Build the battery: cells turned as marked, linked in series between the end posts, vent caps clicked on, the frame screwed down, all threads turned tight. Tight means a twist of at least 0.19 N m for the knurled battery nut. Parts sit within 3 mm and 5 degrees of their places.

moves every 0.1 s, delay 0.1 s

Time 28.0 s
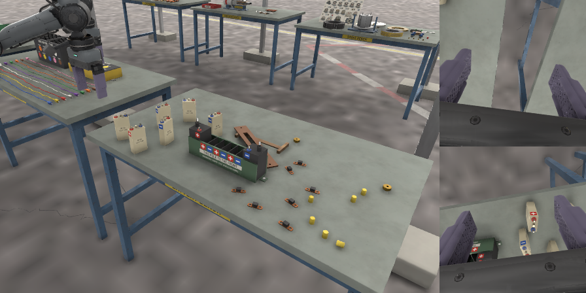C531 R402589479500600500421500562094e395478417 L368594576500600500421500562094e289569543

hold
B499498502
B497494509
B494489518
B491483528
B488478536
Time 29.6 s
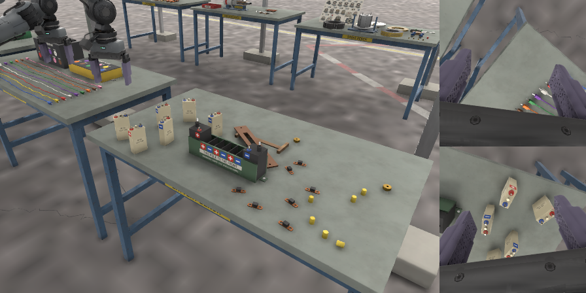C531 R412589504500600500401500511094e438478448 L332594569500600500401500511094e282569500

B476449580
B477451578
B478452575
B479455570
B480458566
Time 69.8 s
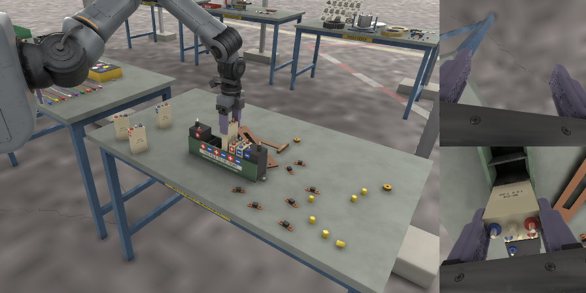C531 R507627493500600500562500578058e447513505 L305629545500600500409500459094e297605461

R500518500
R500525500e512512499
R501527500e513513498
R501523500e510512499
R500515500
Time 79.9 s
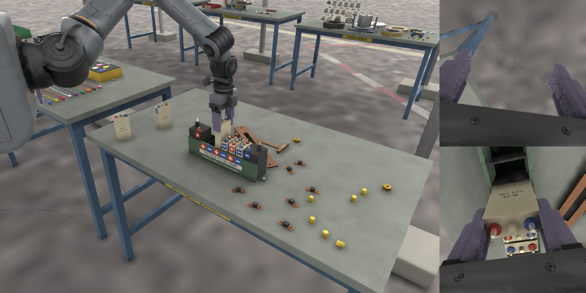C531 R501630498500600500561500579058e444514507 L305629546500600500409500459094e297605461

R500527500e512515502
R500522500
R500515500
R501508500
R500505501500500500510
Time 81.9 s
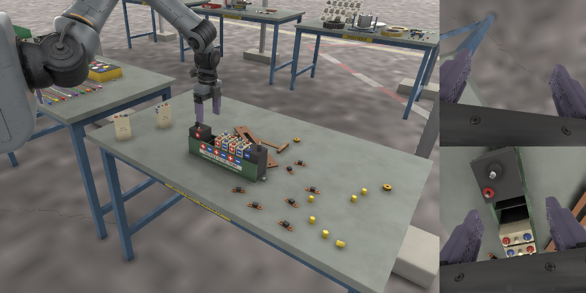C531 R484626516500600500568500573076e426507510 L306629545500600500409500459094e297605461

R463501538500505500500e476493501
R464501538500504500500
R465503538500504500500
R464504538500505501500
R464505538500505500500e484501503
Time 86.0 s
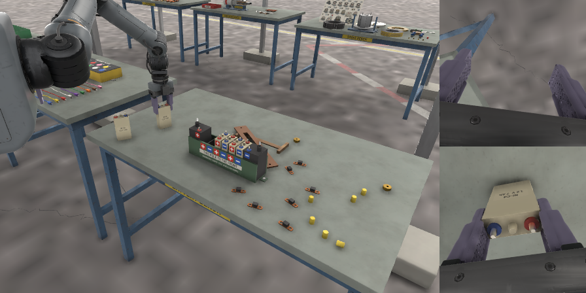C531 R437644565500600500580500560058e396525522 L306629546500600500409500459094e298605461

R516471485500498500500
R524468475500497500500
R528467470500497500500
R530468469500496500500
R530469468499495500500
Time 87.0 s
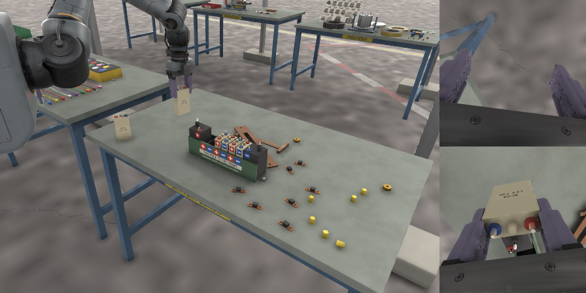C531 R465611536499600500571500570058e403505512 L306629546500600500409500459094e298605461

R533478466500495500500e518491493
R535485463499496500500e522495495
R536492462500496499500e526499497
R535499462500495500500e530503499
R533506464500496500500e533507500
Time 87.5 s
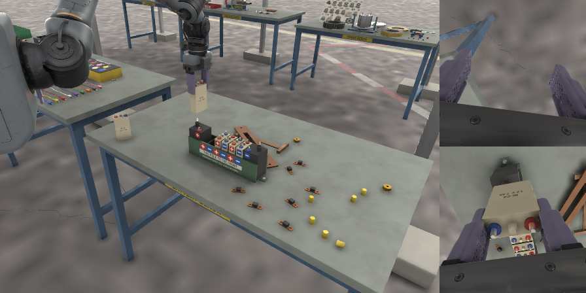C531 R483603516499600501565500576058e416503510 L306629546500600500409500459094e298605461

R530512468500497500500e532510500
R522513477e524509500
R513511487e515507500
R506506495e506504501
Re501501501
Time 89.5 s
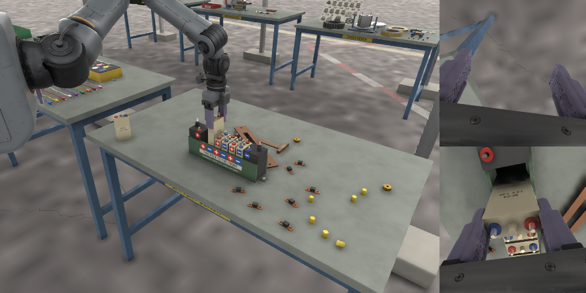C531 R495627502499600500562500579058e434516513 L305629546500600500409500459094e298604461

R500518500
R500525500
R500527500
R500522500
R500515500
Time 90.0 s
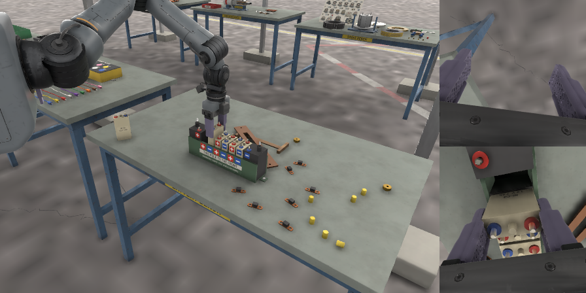C531 R495639502499600500562500579058e438523515 L305629546500600500409500459094e297605461

R500509500
R501505500499500500510
hold
hold
hold
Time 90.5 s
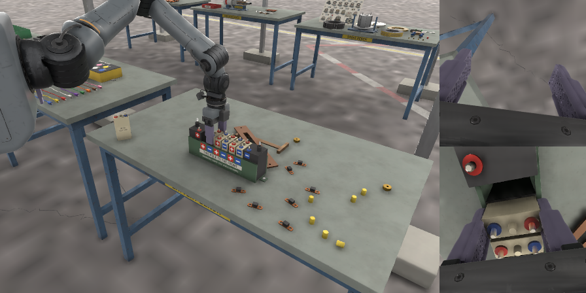C531 R495643503499600500562501579058e439525515 L306629546500600500409500459094e297605461

hold
hold
hold
hold
R500489500e496491498
R500476500500500500508e491483497
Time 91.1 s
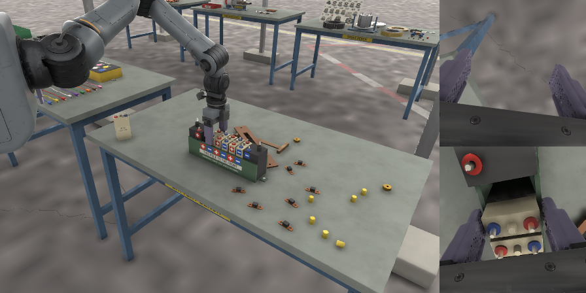C531 R495642502499600499562501579068e439524515 L306629546500600500409500459094e298605461

R500463501
R497456502500501500500
R485461506500503500500
R471473511500505500500
R460490515500507500500
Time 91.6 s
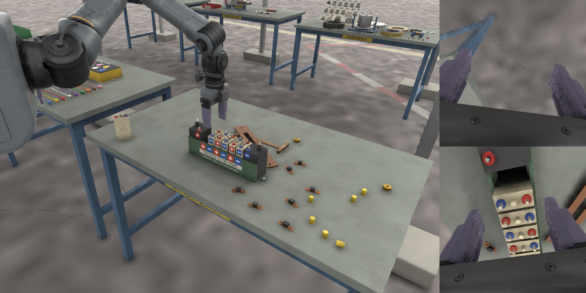C531 R491623504500600500564500577076e426512514 L306629546500600500409500459094e298605461

R454503517500508500500
R451509517500508500500e462493502
R452509518500508500500
R452508519500509500500
R452508518500509501500
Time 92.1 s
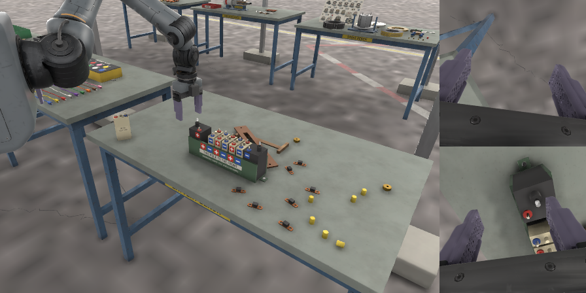C531 R466624514500600500575500566076e404508515 L306629546500600500409500459094e297604461

R452507518500508501500
R451505518500508500500
R451504518500508500500e463496489
R451505519500508500500e467496488
R452504519500508500500
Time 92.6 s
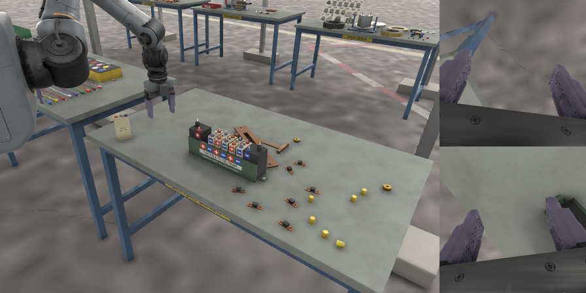C531 R439628524500600500585500553076e383507510 L305629546500600500409500459094e297604461

R452504518500508500500
R452505518500508500500
R452504518500508501500
R454504518500507501500
R458504517500505500500e482501489
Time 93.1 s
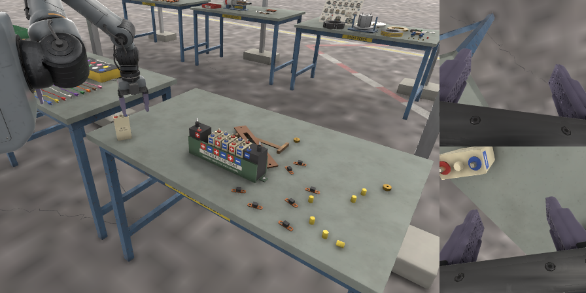C531 R412630534500600500592500540076e367508503 L305629546500600500409500459094e297604461

R468503512
R479501508
R490501504
hold
hold
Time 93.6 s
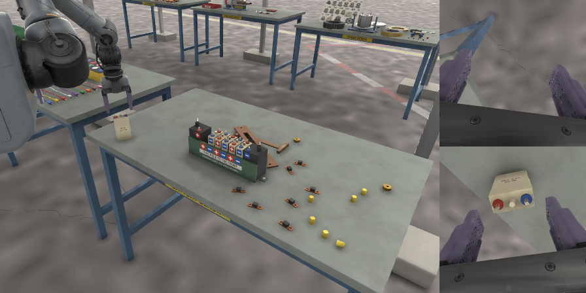C531 R400631539500600500593500537076e362508500 L306629546500600500409500459094e297604461

hold
R500508500
R500516500
R500521500
R500523500
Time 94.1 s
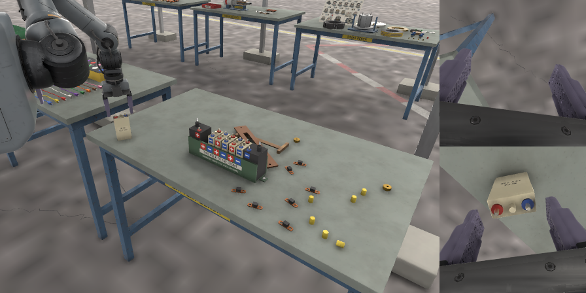C531 R400637539500600500593500537076e362512503 L306629546500600500409500459094e297604461

R500520499
R500515500
R500508501
hold
hold
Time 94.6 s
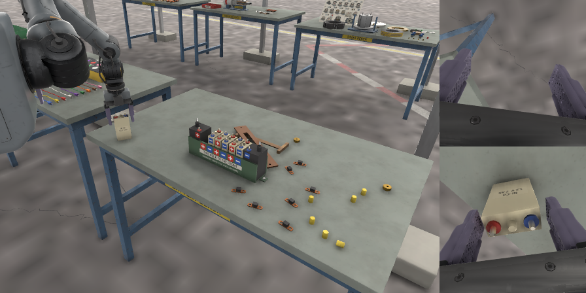C531 R400644539500600500593500537076e362517507 L306629546500600500409500459094e297604461

R500500499500499500460
R500500499500499500460
R500500500500500500460
hold
hold
R500500500500500500460
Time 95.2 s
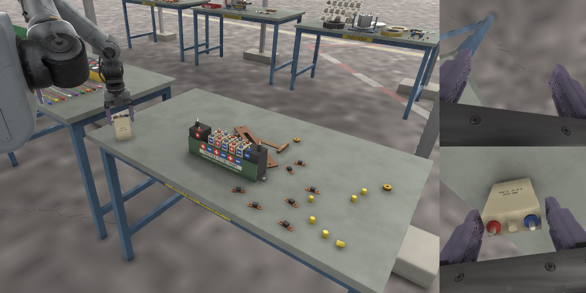C531 R400644539500600500593500538060e362517507 L306629546500600500409500459094e298604461

R500500500500500500490
R500500500500500500490
R500500500500500500490
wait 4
R504489499
R510479497e507483493
R523474493500498500500
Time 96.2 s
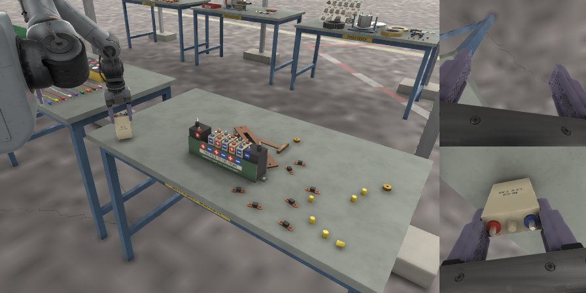C531 R402640538500600500593500538058e363514505 L305629545500600500409500459094e297605461

R536473488500496500500
R543473486500494500500
R543475484500492500500
R544476484500492500500
R544475485500492500500
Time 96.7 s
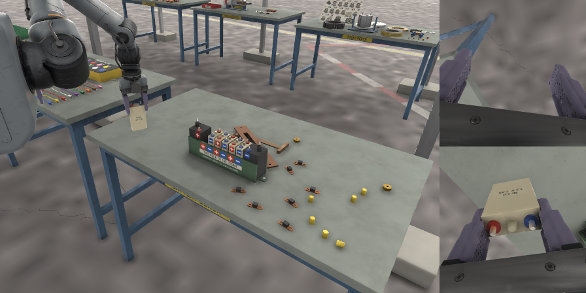C531 R424626530500600500588500548058e374506505 L305629546500600500409500459094e298605461

R544475485500491500500e526486501
R545475485500491500500e527486500
R544476485500492499500e527489500
R544476485500492499500e526490499
R544476485500492500500e527491499
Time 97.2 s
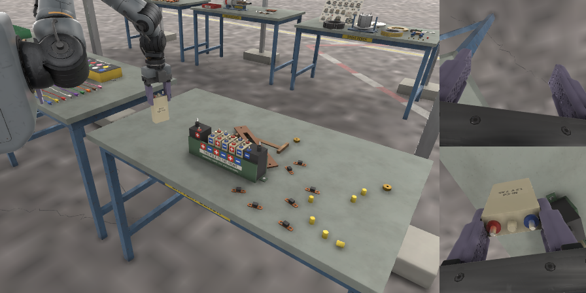C531 R448613521500600500579500562058e388499505 L305629546500600500409500459094e298604461

R545476485500492500500e529492499
R546479484500491499500e531494499
R547484484500491499500e533497500
R548489483500492500500e537501501
R548494483500492500500e541504502
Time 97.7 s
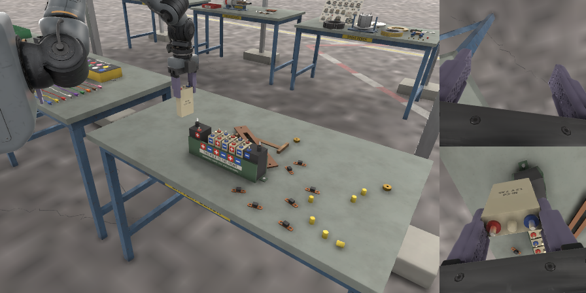C531 R473603512500600500568500574058e407497505 L305629546500600500409500459094e297605461

R546501484500494499500e540507502
R540508486500496499500e537510502
R524513492500497500500e526510503
R509515497e514509504
R502510500e505505503
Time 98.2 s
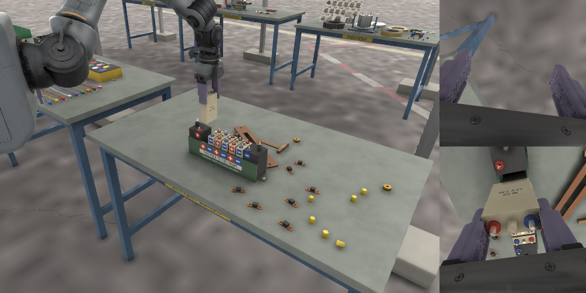C531 R490608506500600500562500579058e423501507 L306629545500600500409500459094e298604461

hold
hold
hold
R500511500
R499524501
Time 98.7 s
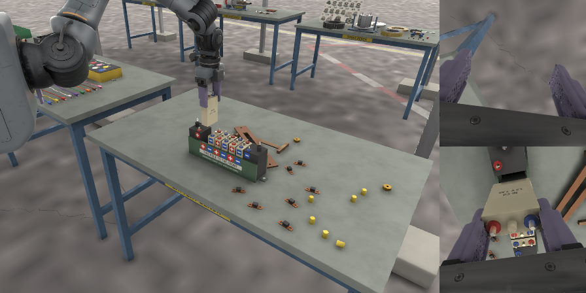C531 R490611507500600500562500579058e424503508 L306629546500600500409500459094e298604461

R499530500
R499528501
R499521501
R500514501
R500510501
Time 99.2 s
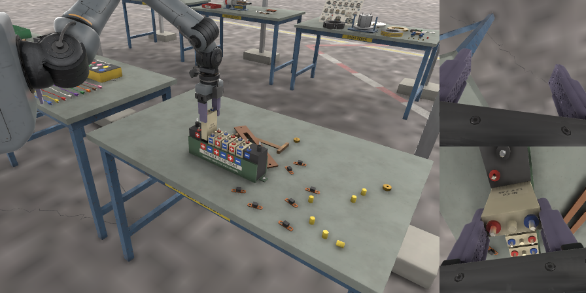C531 R490625507500600500562500579058e429510512 L305629546500600500409500459094e297604461

R500507501
R500503500
hold
hold
R500508500e505503500
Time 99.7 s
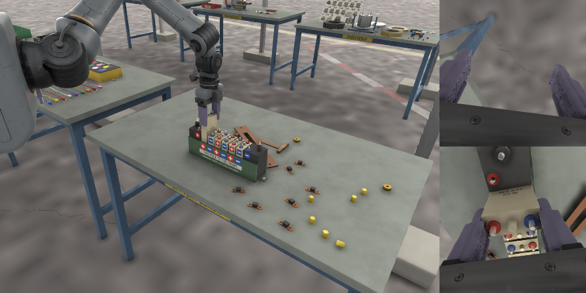C531 R490627507500600500562500579058e430511512 L305629546500600500409500459094e297604461

R500518500e509508501
R500525500e511514503
R500527500e511516504
R500523500
R500515500
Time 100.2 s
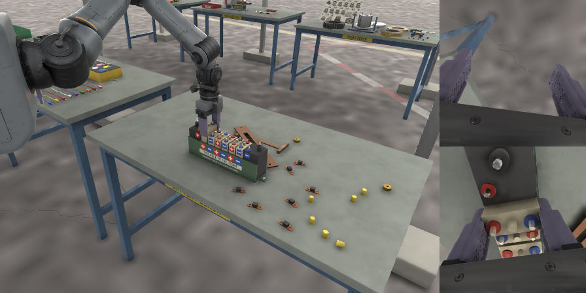C531 R490639507500600500562500579058e434517513 L305629546500600500409500459094e297605461

R501508500
R501505500500500500510
hold
R500500501
hold
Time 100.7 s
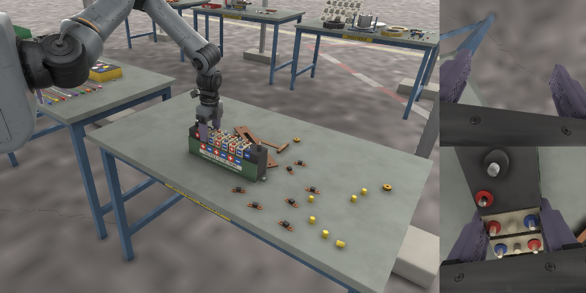C531 R490643507500600500562500579068e436520514 L306629546500600500409500459094e297605461

hold
hold
R500489500
R500476500500500500460
R500463500500500500460
R502457497500500500460e485474491
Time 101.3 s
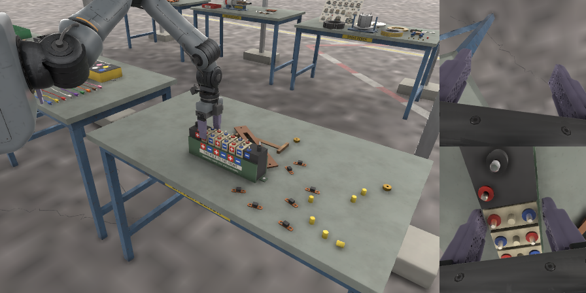C531 R490636507500600500562500579068e432515513 L306629546500600500409500459094e297605461

R509463485500501500500e496479489
R517476472500502500462e509489490
R523492462e522501491
R526505458499502501500e531509491
R527510457e536513489
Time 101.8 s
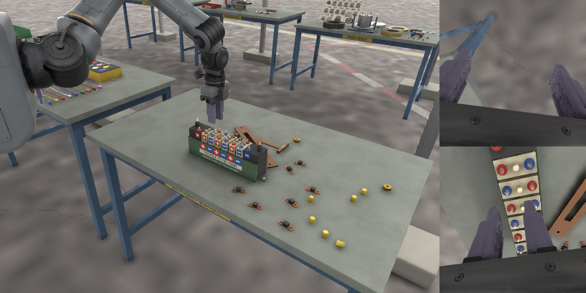C531 R498622494500600500563500578026e439511508 L306629546500600500409500459094e298605461

R527510457500502500500e536514488
R527510457e535515486
R527511457500502500500e535515483
R526512457500502500500
R526513458500502499500
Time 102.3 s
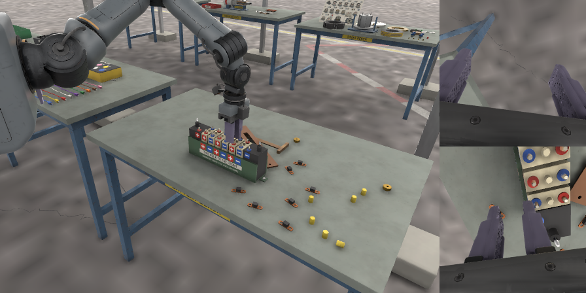C531 R513628470499600500566500575026e459519499 L306629546500600500409500459094e298605461

R526514458500502499500
R525516458500502500500
R526517458500502500500
R526518459500502500500
R525519460500502500500
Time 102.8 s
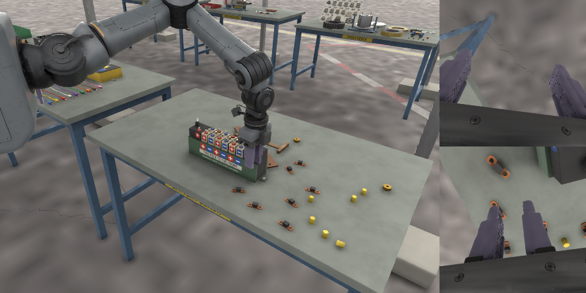C531 R526636450500600500569500573026e473531489 L306629546500600500409500459094e298605461

R525520460500502499500
R525520459500502499500
R525520460500502499500
R524519462
R522517465500501500500
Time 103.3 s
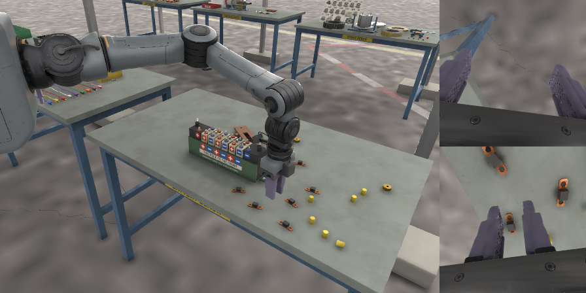C531 R541648425500600500571500570026e486561466 L306629546500600500409500459094e298605461

R516513473
R511508482
R507504493
R503501498
hold
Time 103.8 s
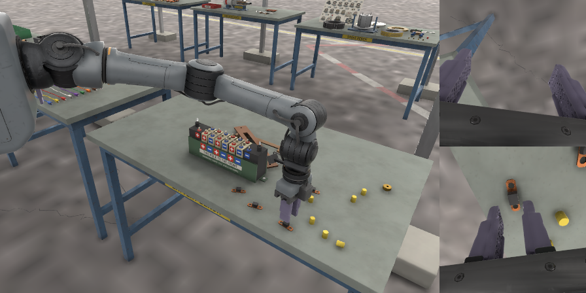C531 R547653415499600500572501570026e488569453 L306629546500600500409500459094e297605461

hold
R499509502
R497517504
R496519504
R499516502
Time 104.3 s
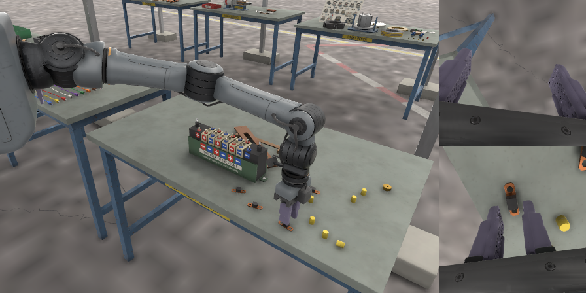C531 R546658416500600500572500570026e488571454 L306629546500600500409500459094e297605461

R500509500
hold
hold
R501500501500499500474
hold
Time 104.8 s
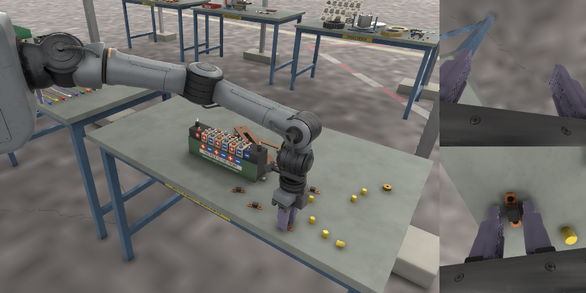C531 R546661416500600500572500570026e487572454 L306629546500600500409500459094e297605461

R500500499
hold
hold
hold
hold
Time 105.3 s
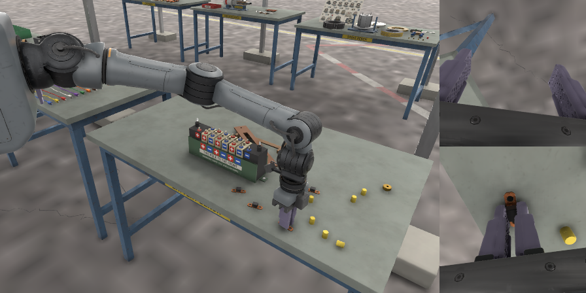C531 R546661416500600500571500570012e487572454 L306629546500600500409500459094e297605461

hold
R496492506500501500500
R491485514500503500500
R485481526500510499500
R478481533500519500500
R474482535500529501500
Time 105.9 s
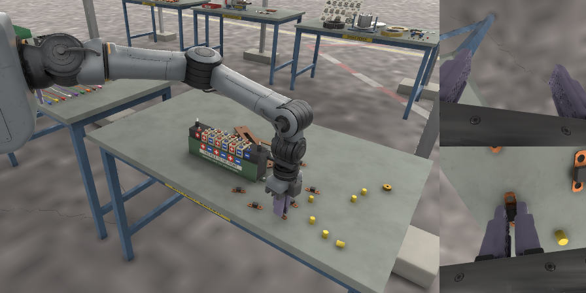C531 R540654426501600500581499558012e486559469 L306629546500600500409500459094e297605461

R473483535500536501500
R474483535500538501500e484453528
R476483535500539501500e482456523
R476483534500539500500e480458520
R476483534500538500500
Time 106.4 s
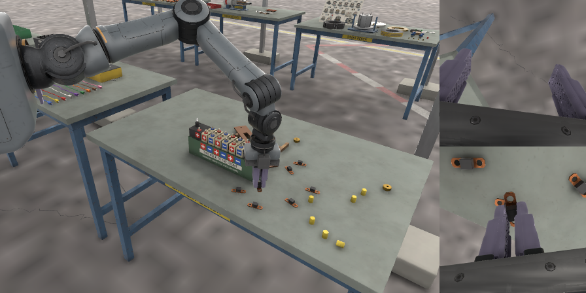C531 R526644445500600500600500490012e477533483 L306629546500600500409500459094e297605461

R476483534500539501500
R476483535500539501500
R476483534500539500500
R476483534500539500500e473471512
R476484534500539500500e472477514
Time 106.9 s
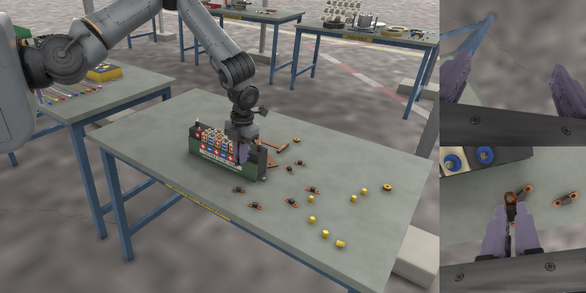C531 R512635464500600500567500426012e463514491 L306629546500600500409500459094e297605461

R476486535500539501500
R475488536500539501500
R475490536500539500500
R475493536500539500500
R474495537500539500500
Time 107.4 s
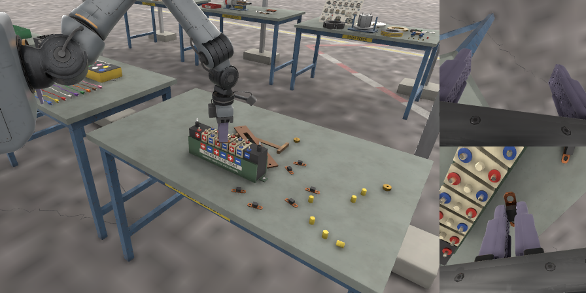C531 R499629483500600500500500400012e449502494 L306629546500600500409500459094e297605461

R474496537500539500500e477489507
R474498537500537501500e478492508
R474499537500530501500e482492504
R476499535500523500500e485492501
R482503526500513500500
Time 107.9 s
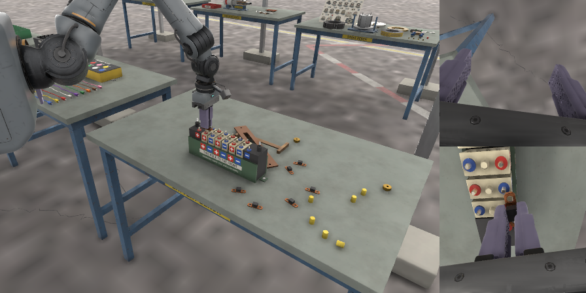C531 R484628503500600500442500418012e438497496 L306629546500600500409500459094e297605461

R489507515501505500500
R496506506501502500500
hold
hold
hold
hold
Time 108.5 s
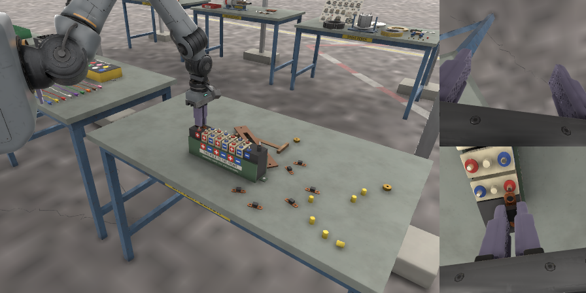C531 R481630507500600501438501421012e437497497 L306629546500600500409500459094e297605461

R502501498
R503501497
R504502497
R504502497
R502503498
R500504499
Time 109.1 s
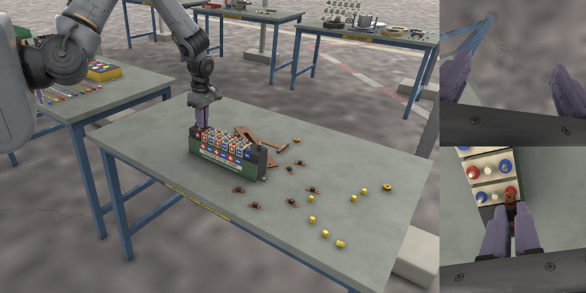C531 R483631506500600501438501421012e439498497 L306629546500600500409500459094e297605461

R500505500
R500505500
R500505500
R500504500500500500510
R500503501500500500507
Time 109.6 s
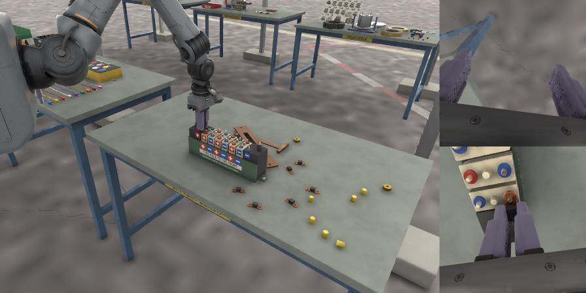C531 R483633506500600501438500421012e440500498 L306629546500600500409500459094e297605461

hold
hold
hold
hold
hold
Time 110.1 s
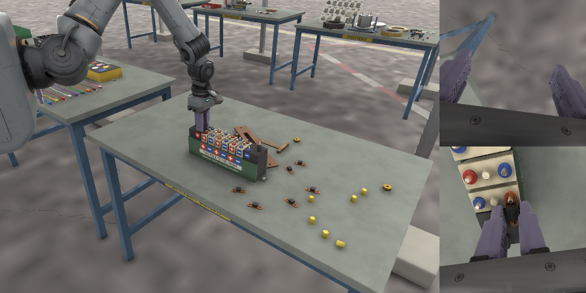C531 R483634506500600501438501421019e441500498 L306629546500600500409500459094e297605461

hold
R500489499500500500507
R502480496500499500500
R510486484500496500500
R517497470499493500500
R522504461499490500500
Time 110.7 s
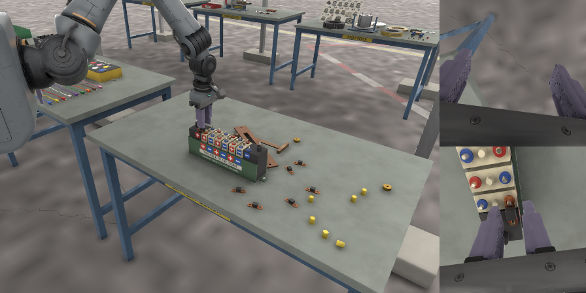C531 R487628499500600500443500418026e440498496 L306629546500600500409500459094e298605461

R524507458500488500500e523510494
R524509458500488500500
R524512458500488500500
R523517460500487500500
R522522462500487500500
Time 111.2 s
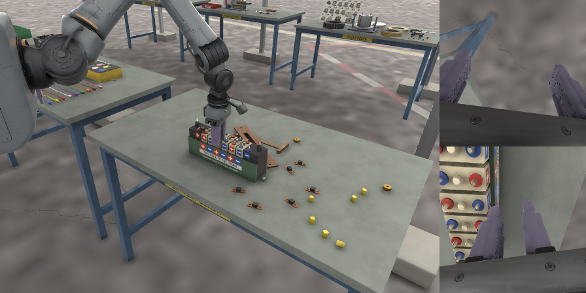C531 R500635477500600500464500407026e454507493 L306629546500600500409500459094e297605461

R521527463500488500500
R520529465500488500500
R518528468500489499500
R516526471500492499500
R513520478500495500500
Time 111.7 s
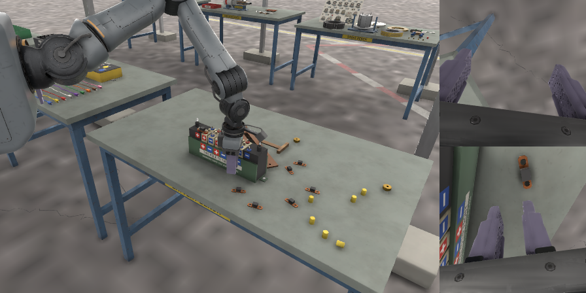C531 R511649458500600500484500401026e470524489 L306629546500600500409500459094e298605461

R508513486
R504506494
hold
hold
hold
R503509499
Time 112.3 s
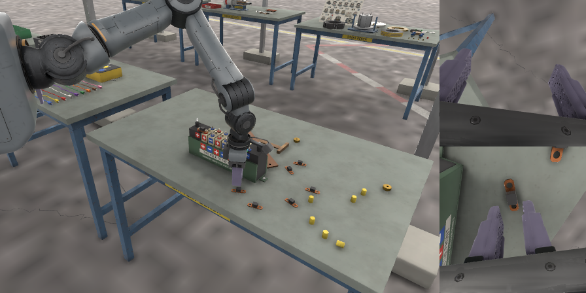C531 R513653454500600500486500401026e473528487 L306629546500600500409500459094e297605461

R505517499
R503519500e506516499
R501515500e503513502
R500509500500500499500
hold
